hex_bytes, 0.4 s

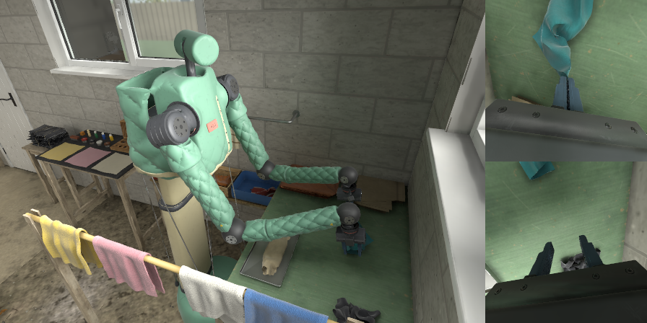R 408 1016 862, 19 98 -8, 90 -20 -38, 47. L 489 1037 1148, 17 98 -7, -91 18 38, 2. Base. Camera 1974, -3 53 85, 100 6 0

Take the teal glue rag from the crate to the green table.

9B17E87FE8167E67FB93A70591891D74E8107FEF92800800800
